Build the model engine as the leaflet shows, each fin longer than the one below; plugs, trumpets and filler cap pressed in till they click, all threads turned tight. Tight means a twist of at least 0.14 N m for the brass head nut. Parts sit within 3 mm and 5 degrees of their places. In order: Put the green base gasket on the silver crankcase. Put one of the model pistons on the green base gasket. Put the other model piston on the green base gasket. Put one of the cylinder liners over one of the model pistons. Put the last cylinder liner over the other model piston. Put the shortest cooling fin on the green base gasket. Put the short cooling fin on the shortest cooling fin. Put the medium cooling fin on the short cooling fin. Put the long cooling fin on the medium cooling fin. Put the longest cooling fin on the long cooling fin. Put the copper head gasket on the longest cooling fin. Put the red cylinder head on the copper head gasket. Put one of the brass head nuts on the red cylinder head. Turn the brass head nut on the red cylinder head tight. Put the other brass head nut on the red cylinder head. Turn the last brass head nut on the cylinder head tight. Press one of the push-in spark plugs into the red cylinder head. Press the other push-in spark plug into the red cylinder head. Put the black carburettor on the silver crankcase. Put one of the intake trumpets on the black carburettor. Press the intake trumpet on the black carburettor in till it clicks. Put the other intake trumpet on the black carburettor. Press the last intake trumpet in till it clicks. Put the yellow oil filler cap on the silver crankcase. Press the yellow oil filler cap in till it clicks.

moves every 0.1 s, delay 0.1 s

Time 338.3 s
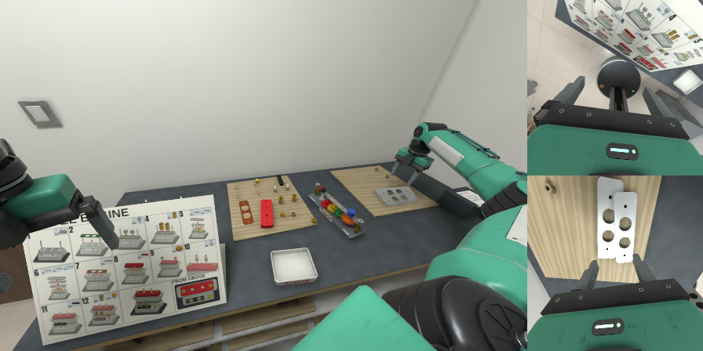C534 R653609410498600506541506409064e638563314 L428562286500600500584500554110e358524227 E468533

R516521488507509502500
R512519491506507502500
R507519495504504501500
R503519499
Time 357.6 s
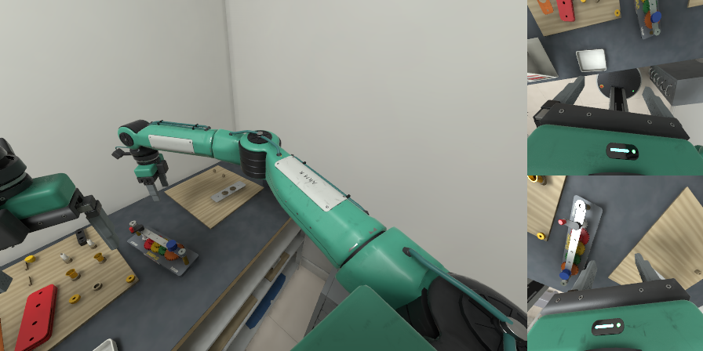C534 R410599373500600502486498599072e501547347 L429562285500600500584500554110e360523227 E468533

R513499510500495500500
R521499518500492500500
R527499525500489501500
R534499533500486501500
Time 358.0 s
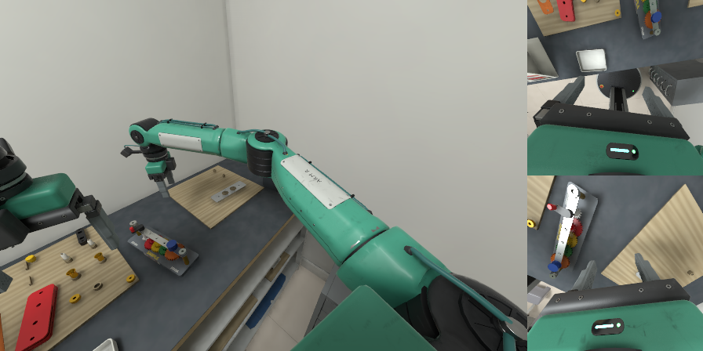C534 R416599379500600502477498597072e505547350 L429562285500600500584499554110e360523227 E468533

R541499539500483500500e525501513
R544501542500481500500e525501512
R544502542500480500500e524504510
R543506542500481500500e521508508
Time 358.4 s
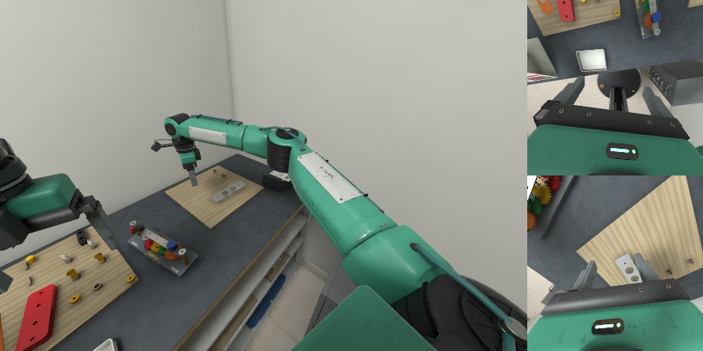C534 R433600397499600501451499587072e518548356 L429562285500600500584500554110e359523227 E468533

R543510541500483500500e518510507
R541518539500484500500e513513506
R537525536500485500500e510516503
R527534525500490500500
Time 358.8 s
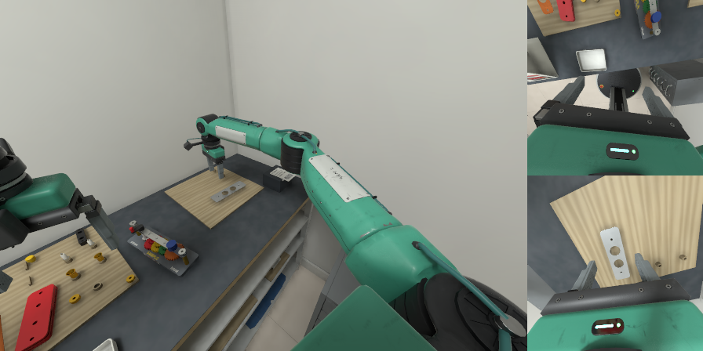C534 R451606415499600500430500572072e527551359 L428562285500600500584500554110e359524226 E468533

R516540514501495500500
R507536505
R502529500
R500520498
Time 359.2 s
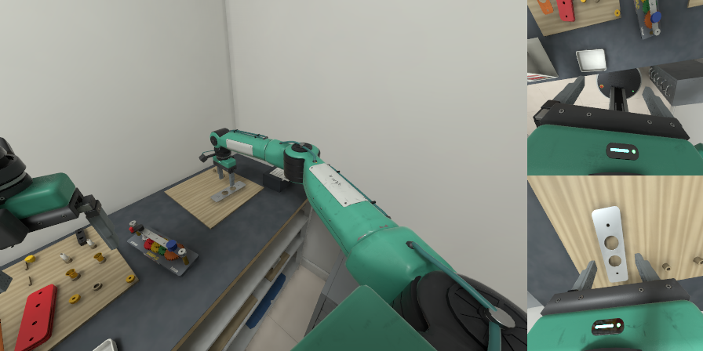C534 R458622421499600500425500566072e530560360 L429562285500600500584500554110e359523226 E468533

R500513498
R500505499500500500500
hold
hold
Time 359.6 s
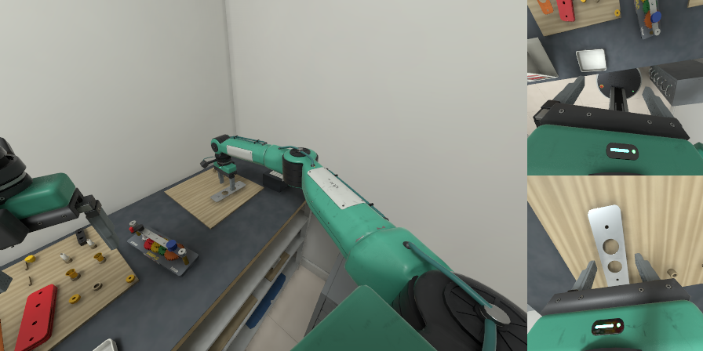C534 R457628421500600500425500566072e529564360 L429562285500600500584500554110e359523226 E468533

hold
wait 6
R503505498
R505510498500500499500
R505512498
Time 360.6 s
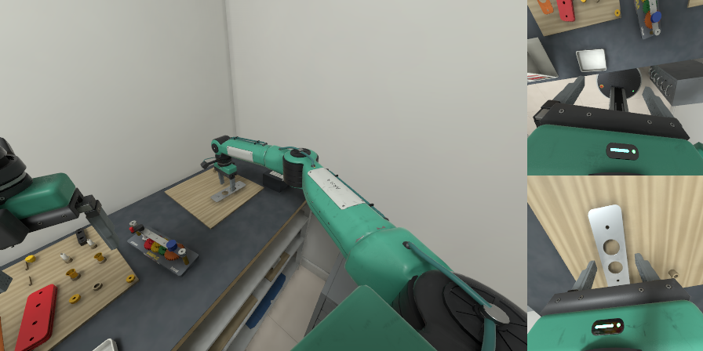C534 R458629421500600500425500566072e530564360 L429562285500600500584500554110e359523227 E468533

R503511499500501499500e496504497
R502510499
R501508499
hold
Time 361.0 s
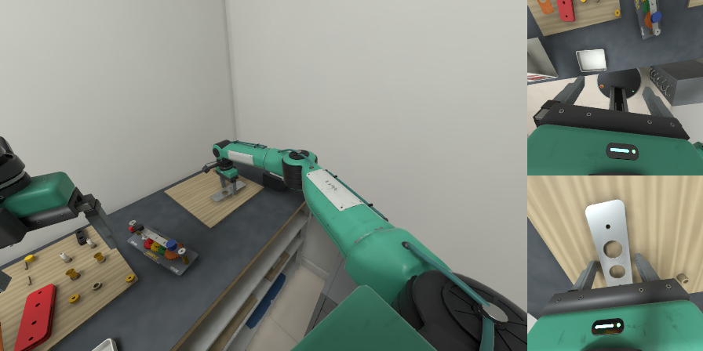C534 R459634421501600500426501567072e530566360 L428561285500600500584500554110e360523226 E468533

hold
R501499499501500500460
R501499499500500500460
R501499498500500500460
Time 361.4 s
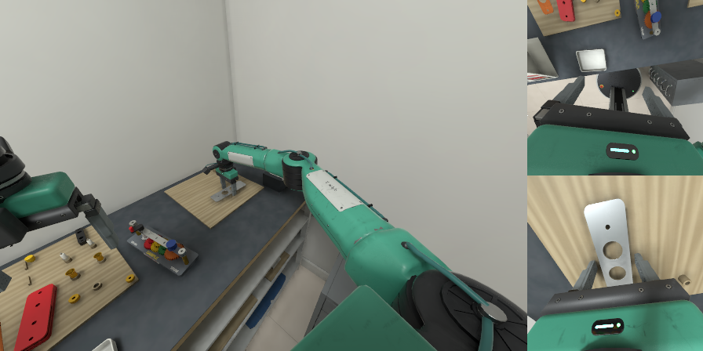C534 R459635421501600500426501567060e530567360 L429561285500600500584500554110e359523226 E468533

R500499498500500500460
R501499499500500500490
R501499499500500500490
R501499499500500500490
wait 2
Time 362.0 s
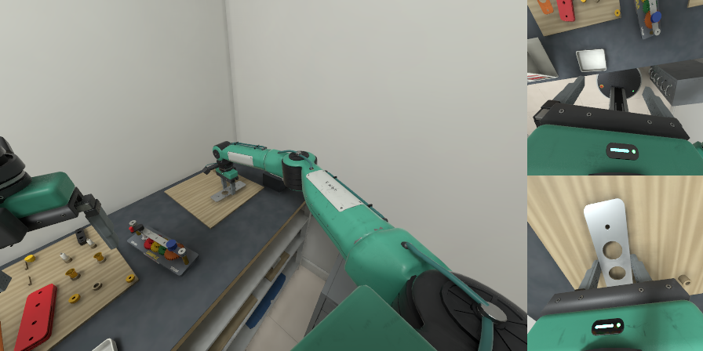C534 R459635421501600500426501567055e530567360 L429561285500600500584500554110e359523226 E468533

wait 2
R501493498
R501485498
R500474499
R499465498
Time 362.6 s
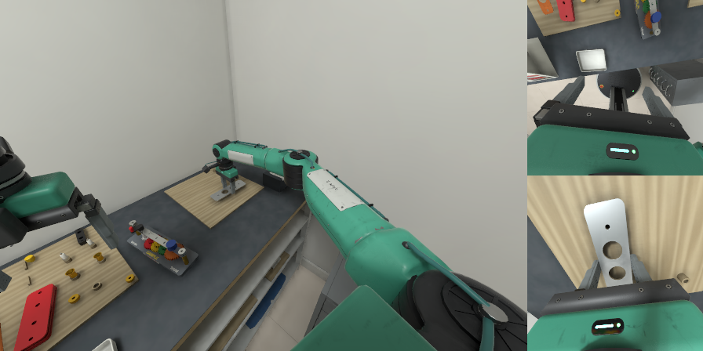C534 R459632420501600500426501567055e530565360 L429561285500600500584500554110e360523226 E468533

R496455494500501500500e496479499
R491448488500503500500e495474498
R482450477500508500500e491475497
R472457467500514500500e486479495
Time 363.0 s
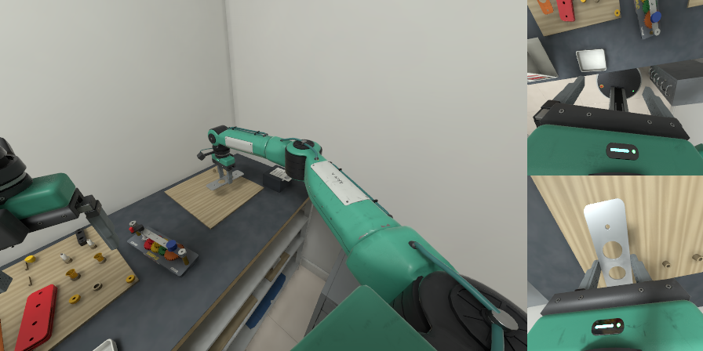C534 R457614418501600500427501569055e531556360 L429562285500600500584500554110e359523226 E468533

R465467461499517500500e480484493
R460477456499518500500e475490492
R459487454500519500500e474494491
R459493454500521501500e474495490
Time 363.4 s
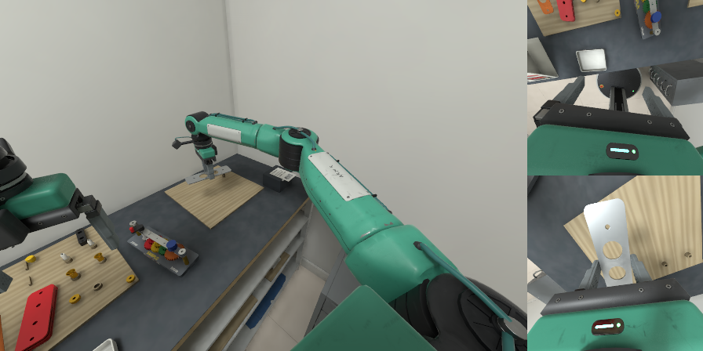C534 R442600402501600500446500584055e525548358 L429562285500600500584500554110e359524227 E468533

R462496456499520501500
R466498461499517500500
R472499468500514500500
R478499475500511501500
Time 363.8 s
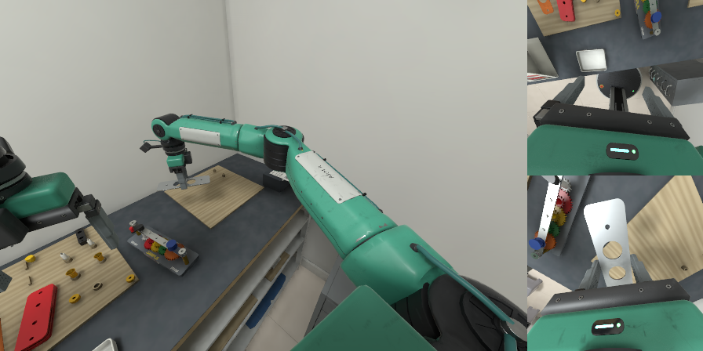C534 R425598383501600500473500596055e514546354 L429562285500600500584500554110e360523227 E468533

R485499482500507501500
R492499489500504500500
R497498494500502500500
hold
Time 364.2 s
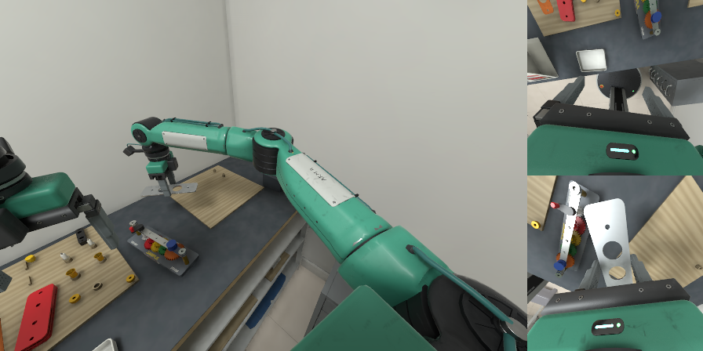C534 R417598375500600500485500599055e508547351 L429562285500600500584500554110e360523227 E468533

hold
R502499500
hold
hold
B500502502
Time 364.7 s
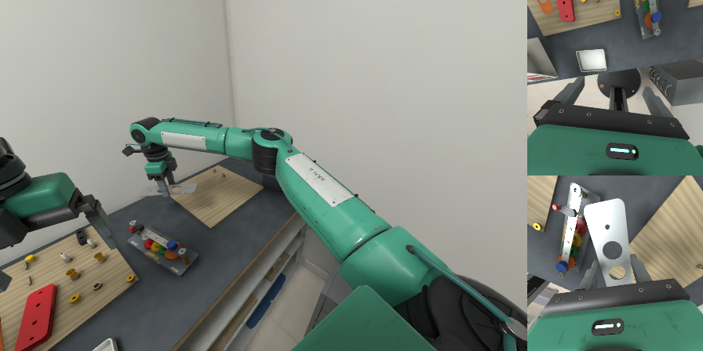C534 R417598375500600500486500599055e508547351 L429562285500600500584500554110e360523227 E468533

B500508511
B500517523
B500526534
B499534545
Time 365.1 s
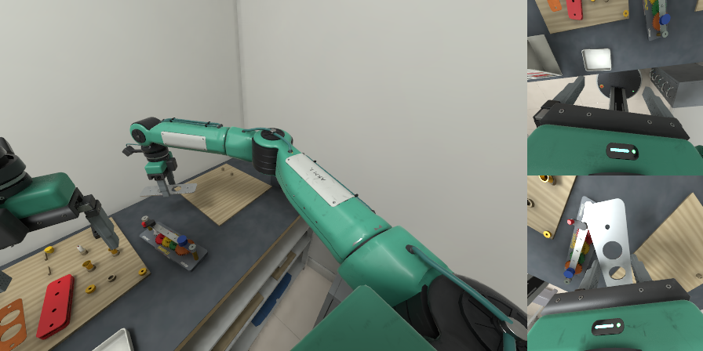C534 R416598374500600500486500599055e510547351 L428561285500600500584500554110e360523228 E468533

B498540555
B498546562
B498550568
B498554573
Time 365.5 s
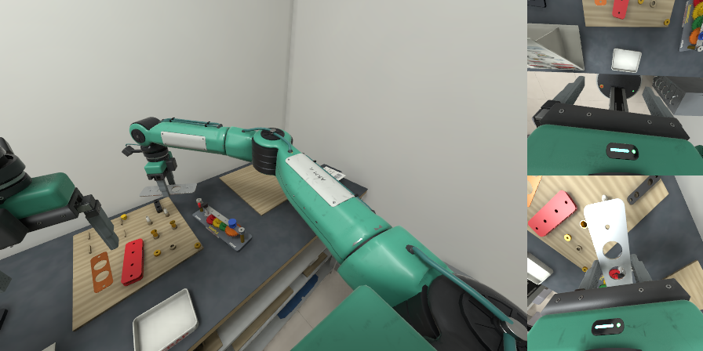C534 R417598374500600500486500599055e514547352 L429562285500600500584500554110e362523231 E468533

B497555575
B497556576
B497554573
B497551569
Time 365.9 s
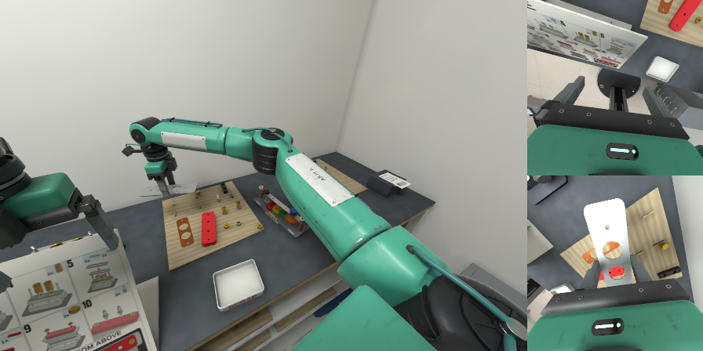C534 R417598374500600500486500599055e509547351 L429562285500600500584499554110e360523226 E468533

B498547564
B499541557
B499535548
B499528538
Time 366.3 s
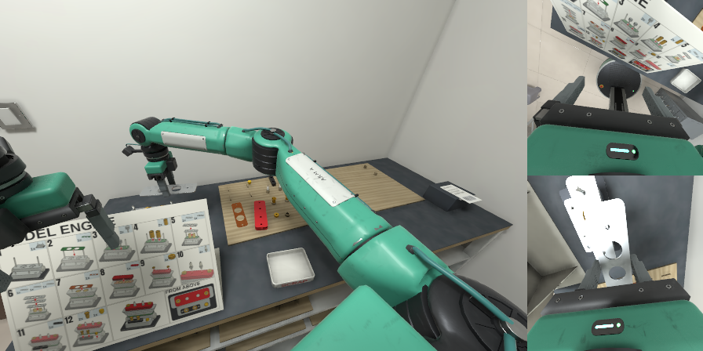C534 R417598375501600500486500599055e513547353 L429562285501600501584499554110e363523231 E468533

B500519526
B500510514
hold
hold
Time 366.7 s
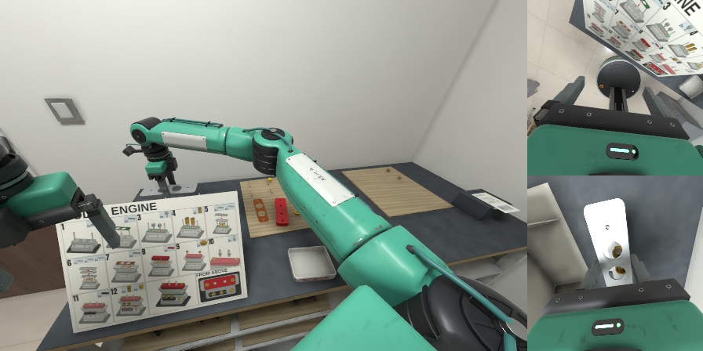C534 R418598375501600500486500599055e509547352 L429562286501600501584499554110e361523228 E468533

hold
hold
hold
hold
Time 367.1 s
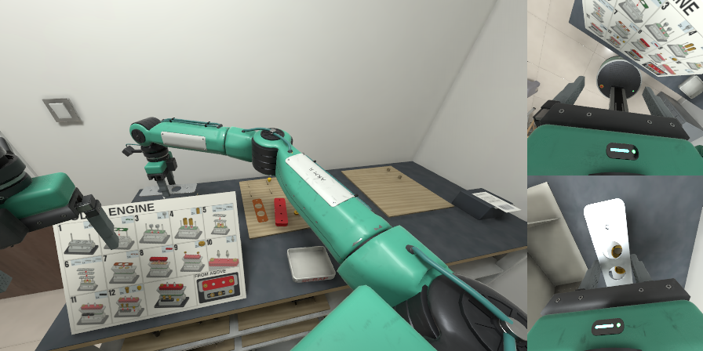C534 R417598375500600500486500599055e508547351 L429562285500600500584500554110e359523226 E468533

hold
R503501504500501500500
R503504507500502500500
R503507505
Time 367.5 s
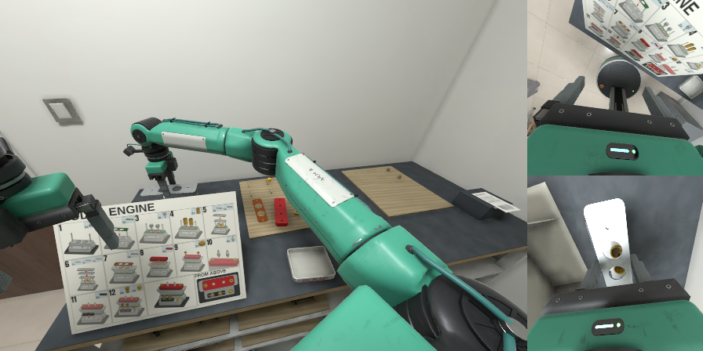C534 R417599376500600500487500599055e508547351 L429562285500600500584500554110e360523227 E468533

R502508501
R501505499
hold
hold
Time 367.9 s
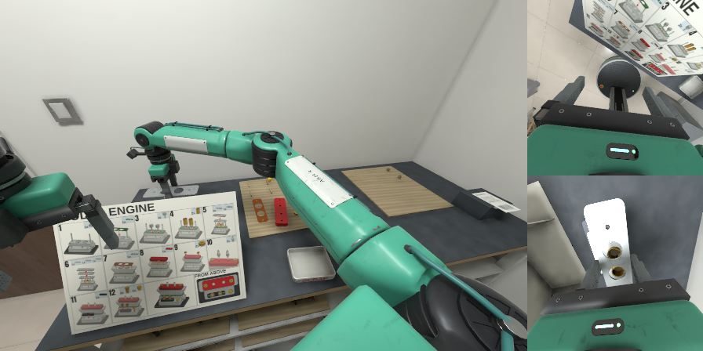C534 R417602377500600500487500599055e508549352 L429562285500600500584500554110e360523227 E468533

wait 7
R507500500
R511501500
R514501500
R514501499
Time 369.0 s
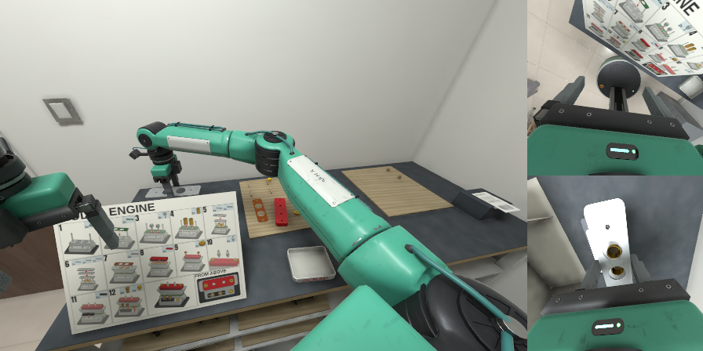C534 R420602377500600500487500599055e511549353 L429562285500600500584500554110e360523227 E468533

R512502499500501500500
R509503499
R506503499
R503503499
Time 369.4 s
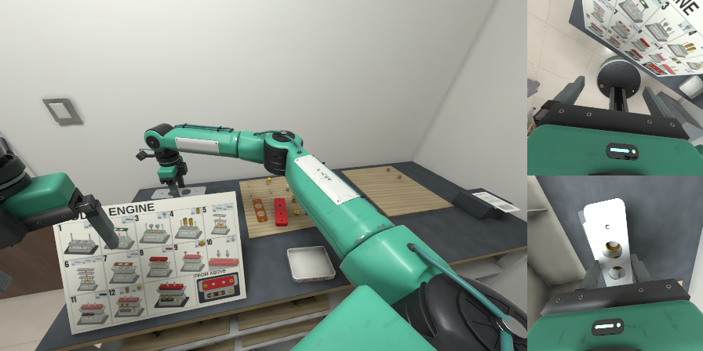C534 R424604377500600500488500599055e516550355 L429562285500600500584500554110e360523227 E468533

R501502499
hold
R502502500500500500500
hold
R502501500
R502498500
R502494499
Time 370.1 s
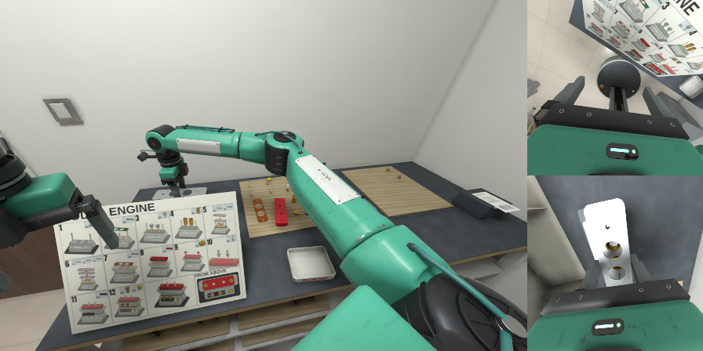C534 R424604377500600501488499599055e516550356 L428562285500600500584500554110e360523227 E468533

hold
R501496499
hold
hold
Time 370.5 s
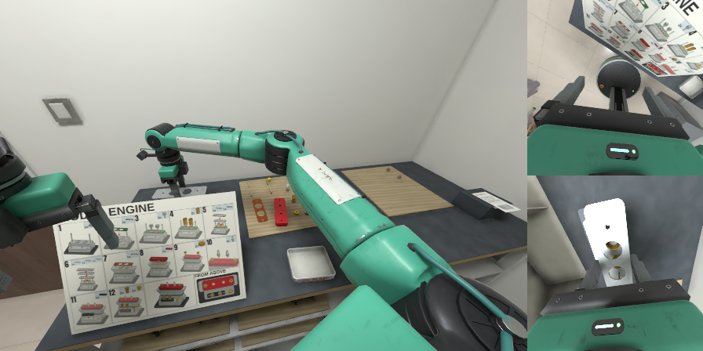C534 R425603377500600501488499599055e516549355 L429562285500600500584500554110e360523227 E468533

hold
hold
hold
R500499499
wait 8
R501501499
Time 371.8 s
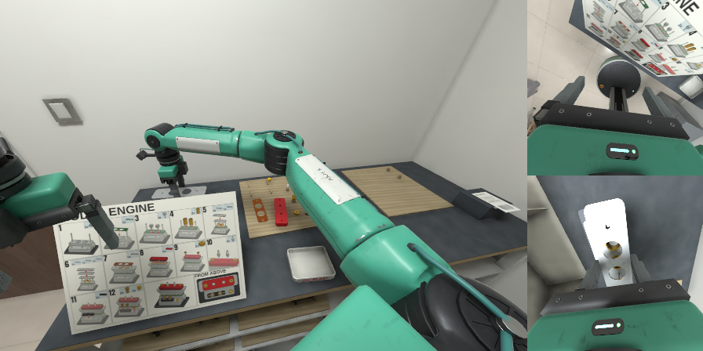C534 R424603377500600501488500599055e516549355 L429562285500600500584500554110e360523227 E468533

R501503499
R501504500
R501503500
hold
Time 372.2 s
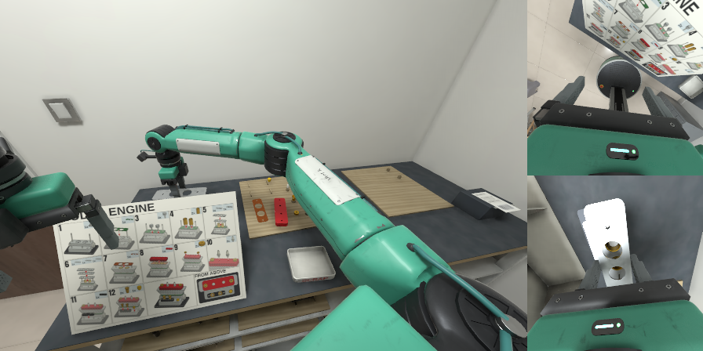C534 R424605377500600500488500599055e516550355 L429562285500600500584500554110e360523227 E468533

hold
hold
R501505499e499502499
R501511499e499503499
R501514499
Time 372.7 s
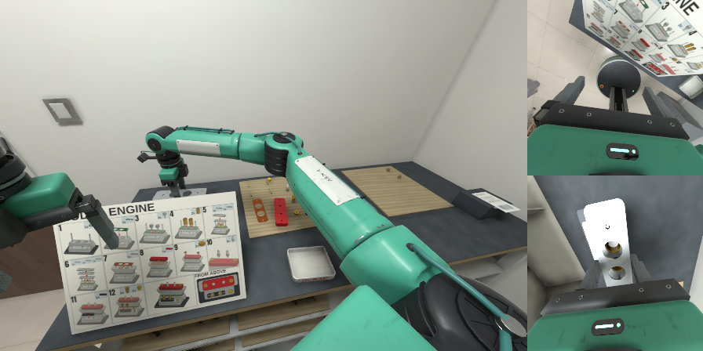C534 R424606377500600501488499599055e516551355 L429562285500600500584500554110e360523227 E468533

R501513499
R501511499
R501507500
hold
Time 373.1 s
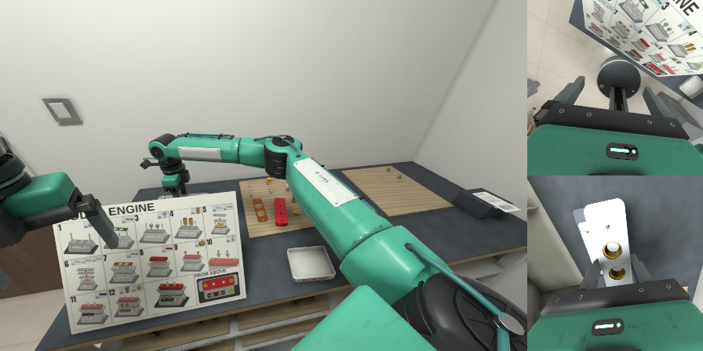C534 R424611377500600501488499599055e516553356 L429561285500600500584500554110e360523226 E468533

R502500499
hold
hold
R501500499500500500512
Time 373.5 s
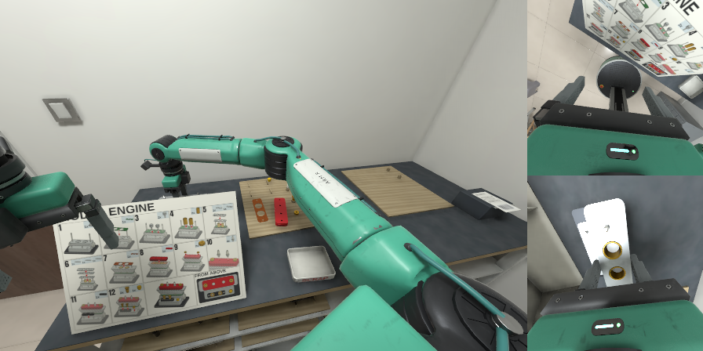C534 R424613377500600501488499599055e516554356 L429562285500600500584500554110e360523227 E468533

hold
hold
hold
R501497500
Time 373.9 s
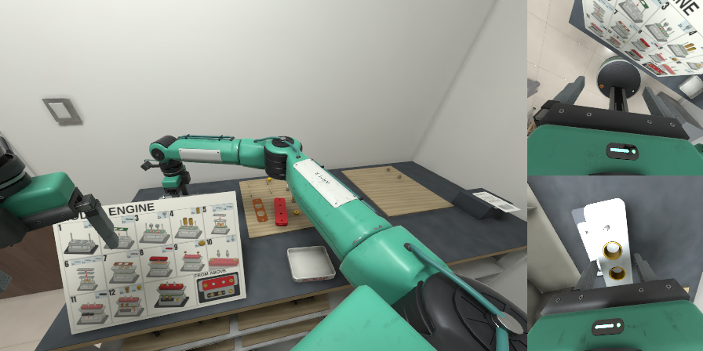C534 R424613377500600501488499599067e516554356 L429562285500600500584500554110e360523227 E468533

R501491500
R501484499
R503472499
R508465500500502501493
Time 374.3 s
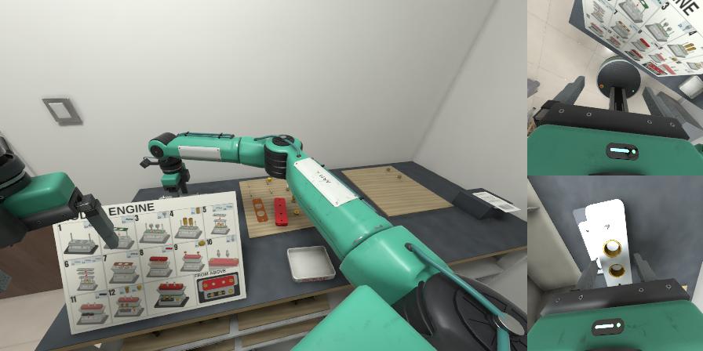C534 R424609377500600501488499599067e516552356 L429561285500600500584500554110e360523226 E468533

R524473502500513500500e520486506
R542486505500524500500e539489511
R555495507500531500500e552495513
R562499508499534500500e558498511
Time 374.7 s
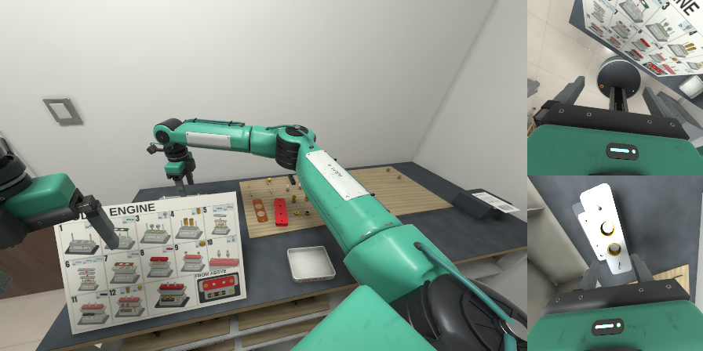C534 R434599379500600501507499600060e527546359 L429562285500600500584499554110e360523227 E468533

R563499508499535500500
R563499508499536500500
R562500508499538500500
R561502507499540500500e553502497
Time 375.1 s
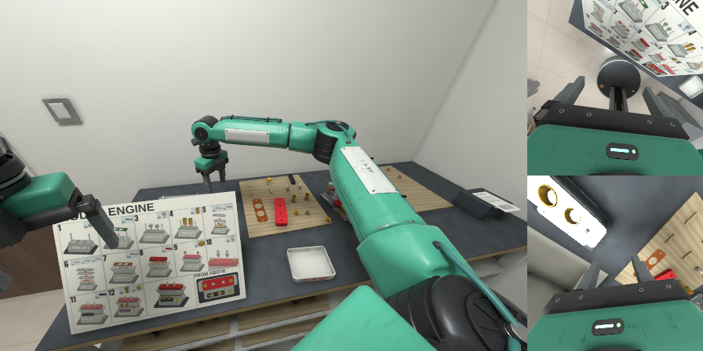C534 R457598382500600501551499586060e553545362 L428561285500600500584500554110e359523226 E468533

R557504507499539499500e548501494
R552507506499534499500e544504492
R547519506499524500500e539511492
R540532505500514500500e531514493
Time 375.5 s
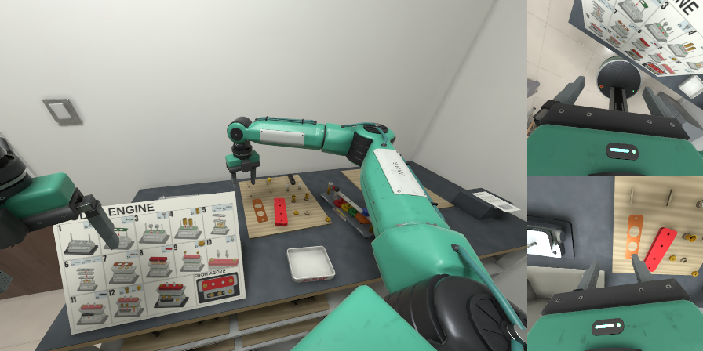C534 R486601386500600501593500538060e576546359 L428562285500600500584500554110e359523227 E468533

R525543503500507499500
R510546500500503500500
R502541499
R500532499
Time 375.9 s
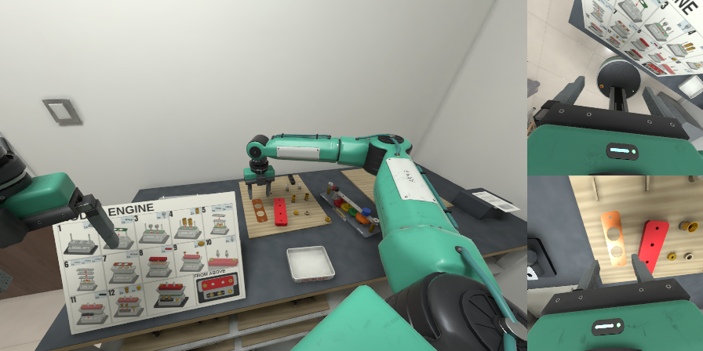C534 R497618388500600500597500524060e586554357 L428562286500600500584500554110e359523227 E468533

R500521499
R500513499
R500505499
hold
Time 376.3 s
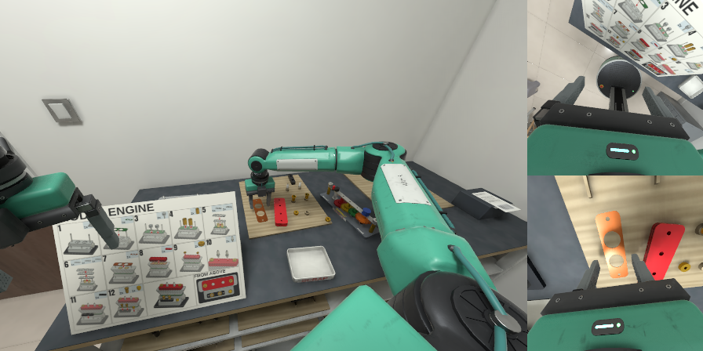C534 R498629388500600500597500524060e586558358 L428562286500600500584500554110e359523227 E468533

hold
hold
R499499499
R498499499
hold
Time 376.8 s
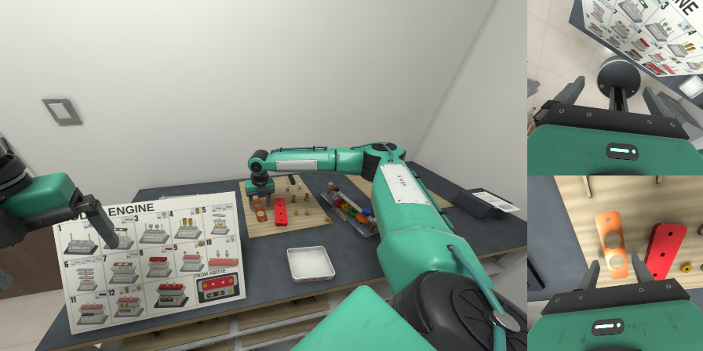C534 R497630388500600500597500524060e586559358 L428562286500600500584500554110e359523227 E468533

hold
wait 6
R500503502
R500507504500499499500
R500510504
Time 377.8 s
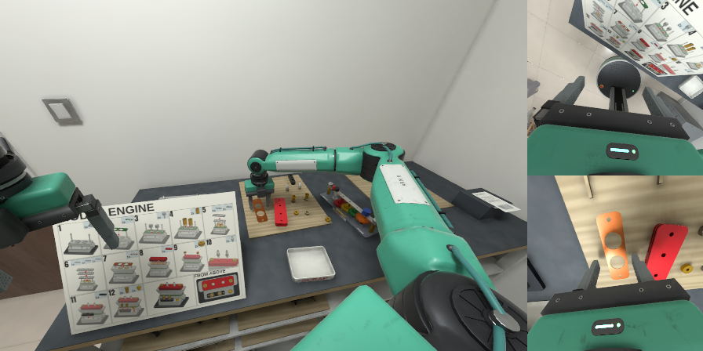C534 R497630388500600500597500524060e585559358 L428562286500600500584500554110e359523227 E468533

R500510503e494503502
R500509501e496500501
R500507500
hold
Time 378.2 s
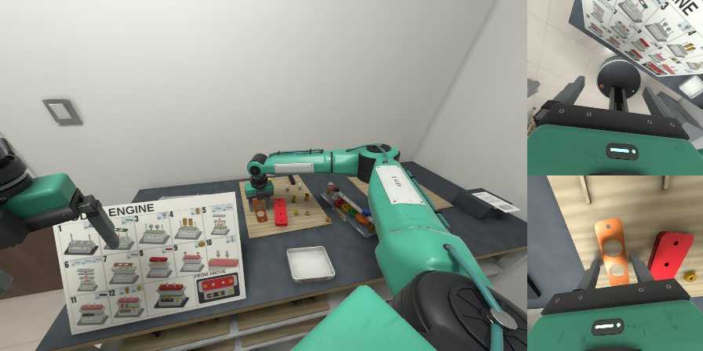C534 R497635390501600500597499525060e583560358 L428562286500600500584500554110e359524227 E468533

R500500499
R500500499500500500496
hold
R500500499500500500496
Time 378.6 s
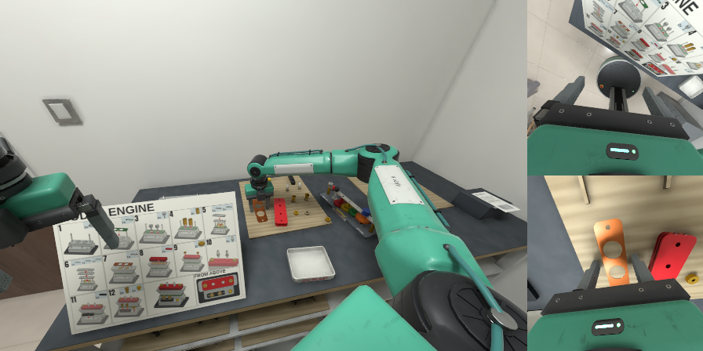C534 R497636390501600500597499525056e583560359 L428562286500600500584500554110e359523227 E468533

hold
R500500499500500500496
hold
R500500499500500500496
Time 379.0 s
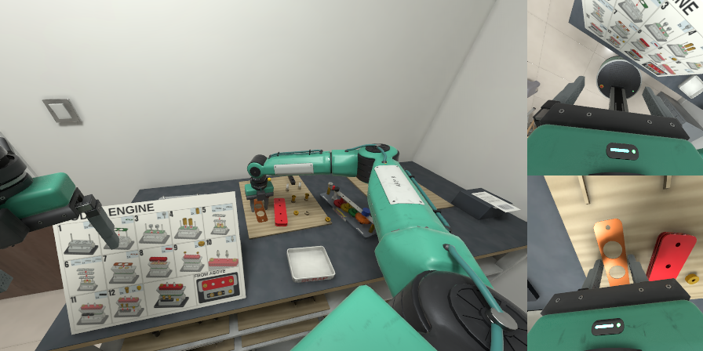C534 R497636390501600500597499525048e583560359 L428562286500600500584500554110e359523227 E468533

hold
R500500498500500500496
hold
R500500499500500500496
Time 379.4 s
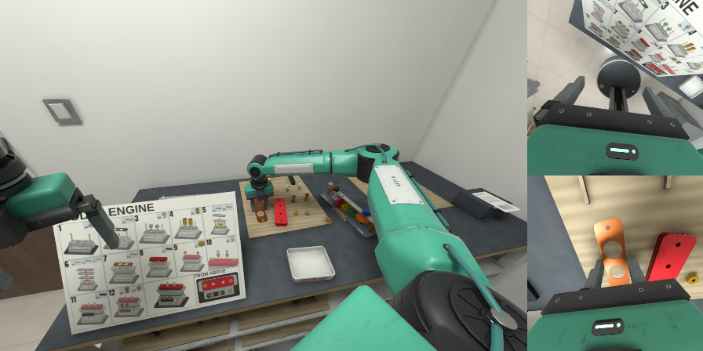C534 R497636390501600500597499525043e583560359 L428562286500600500584500554110e359523227 E468533

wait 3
R500494499
R500486499
R500475499
R500465498
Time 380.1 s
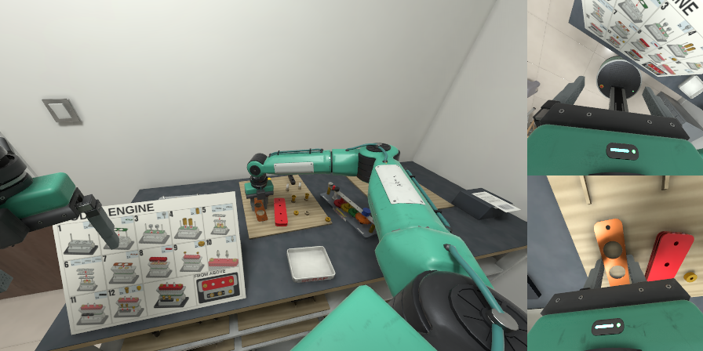C534 R497634390501600500597499525043e583559358 L428562286500600500584500554110e359523226 E468533

R498453498500499500500
R494445498500497500500e495479500
R483446496500495500500e484478503
R470451494500491500500e472481506
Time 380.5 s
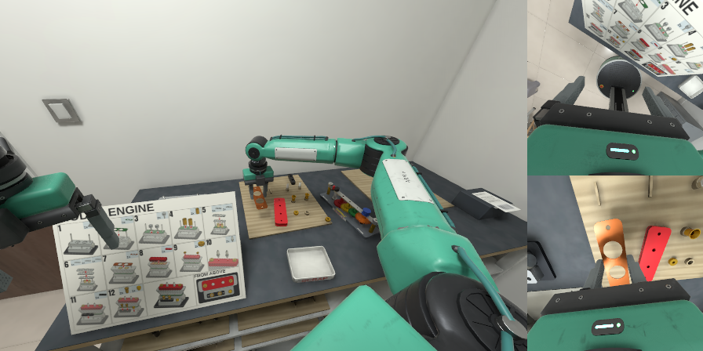C534 R496615390500600500596499527043e584552358 L428562286500600500584500554110e359523226 E468533

R458467492500482500500e461486508
R451483491500472500500e454490508
R445491490501464500500
R441494489501460500500
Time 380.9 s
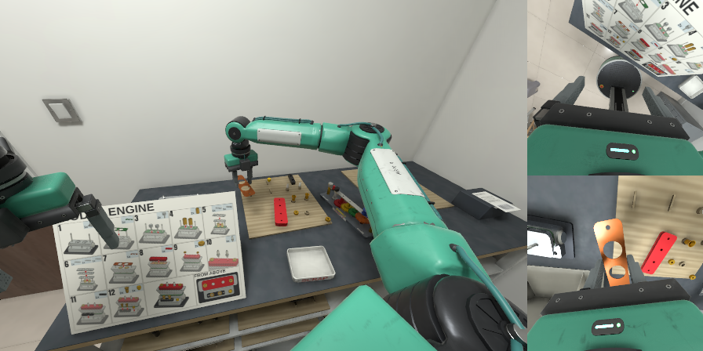C534 R482600387501600500589500546043e569545361 L428562286500600500584500554110e359523227 E468533

R439497488501461500500
R438498488501464501500e439501498
R439499488500465501500e438502494
R442499489500466501500e440503490
